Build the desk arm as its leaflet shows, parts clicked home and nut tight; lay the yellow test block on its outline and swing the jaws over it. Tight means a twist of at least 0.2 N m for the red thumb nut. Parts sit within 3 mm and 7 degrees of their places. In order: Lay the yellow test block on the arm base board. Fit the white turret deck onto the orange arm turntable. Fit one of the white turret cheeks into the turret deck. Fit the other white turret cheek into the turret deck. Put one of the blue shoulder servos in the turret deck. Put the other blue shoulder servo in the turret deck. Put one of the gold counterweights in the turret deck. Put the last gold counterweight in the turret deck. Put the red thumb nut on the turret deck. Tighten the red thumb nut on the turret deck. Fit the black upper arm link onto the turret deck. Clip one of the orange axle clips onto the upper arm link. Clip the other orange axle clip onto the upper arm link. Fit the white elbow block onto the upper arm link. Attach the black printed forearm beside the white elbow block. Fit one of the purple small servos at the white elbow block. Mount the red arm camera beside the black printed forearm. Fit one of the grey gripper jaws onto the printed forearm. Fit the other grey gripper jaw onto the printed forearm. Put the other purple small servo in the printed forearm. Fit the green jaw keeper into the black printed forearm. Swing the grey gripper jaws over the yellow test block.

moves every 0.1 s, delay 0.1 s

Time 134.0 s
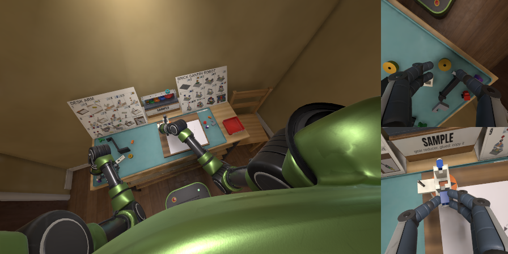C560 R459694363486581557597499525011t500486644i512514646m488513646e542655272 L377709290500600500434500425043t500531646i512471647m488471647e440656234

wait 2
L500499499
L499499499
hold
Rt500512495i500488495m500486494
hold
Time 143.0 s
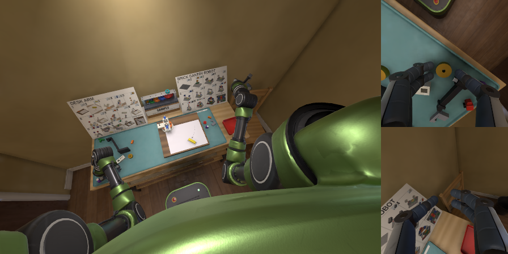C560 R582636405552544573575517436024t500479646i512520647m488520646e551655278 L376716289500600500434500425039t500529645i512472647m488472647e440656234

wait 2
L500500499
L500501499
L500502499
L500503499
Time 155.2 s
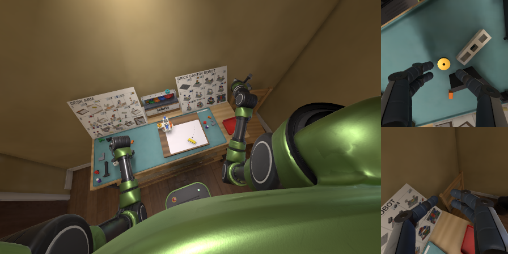C560 R582636405552544573575517436024t500479646i512520647m488520646e551655278 L394708318500600500402500519042t500530646i512471647m488471647e442656234

hold
hold
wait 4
L500504500t500499500i500501500m500501500
L500510500
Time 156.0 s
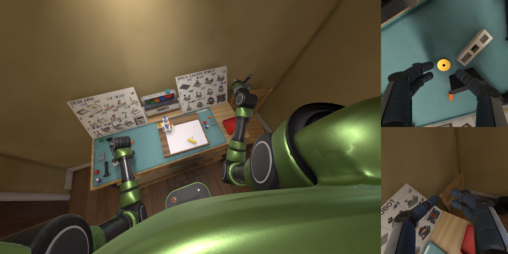C560 R582636405552544573575517436024t500479646i512520647m488520646e551655278 L394709318500600500402500519042t500530646i512471647m488471647e442656234

L500516500
L500519499i500501500
L500518499
L500516499
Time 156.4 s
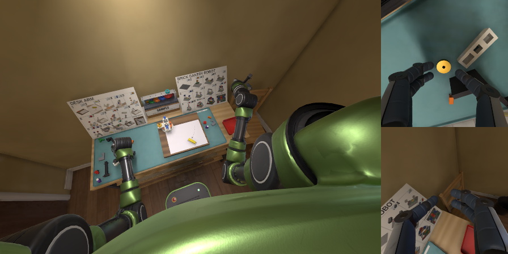C560 R582636405552544573575517436024t500479646i512520647m488520646e551655278 L394712318500600500402500519041t500530646i512471647m488472647e442656234

hold
hold
L500502499
hold
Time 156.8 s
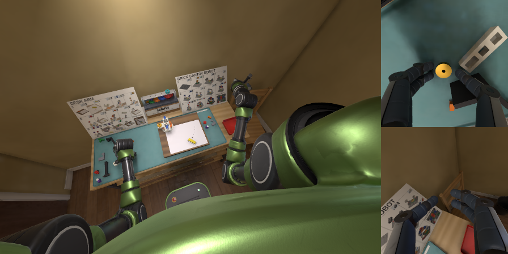C560 R582636405552544573575517436024t500479646i512520647m488520646e551655278 L394717319500600500402500519040t500530646i512472647m488472647e442656234

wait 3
L500500499
L500502499
L500503499
L500503499
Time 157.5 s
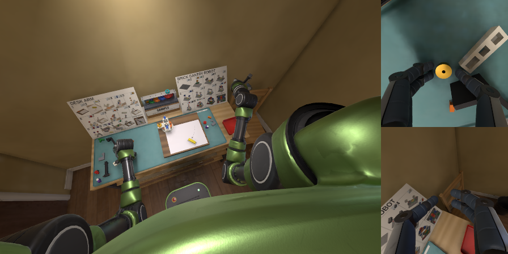C560 R582636405552544573575517436024t500479646i512520647m488520646e551655278 L394717318500600500402500519040t500530646i512472647m488472647e442656234

L500499499
hold
Lt500499500
Lm500501500
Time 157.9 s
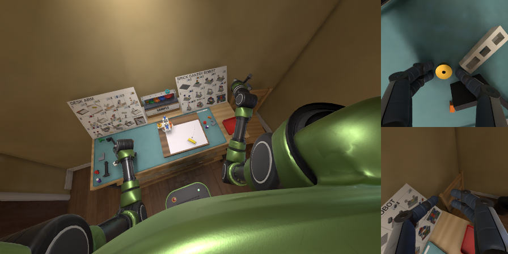C560 R582636405552544573575517436024t500479646i512520647m488520646e551655278 L394717319500600500402500519040t500530646i512472647m488472647e442656234

hold
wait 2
Lt500495500i500504500m500505500
L500500499i500505500m500506500
Lt500494500i500505500m500506500
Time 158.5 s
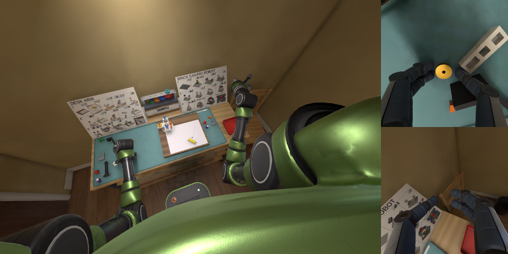C560 R582636405552544573575517436024t500479646i512520647m488520646e551655278 L394717318500600500402500519035t500526646i512474647m488475647e442656234

Lt500494500i500505500m500506500
Li500505500
Lt500499500i500501500m500501500
Lt500493498i500504499m500505498
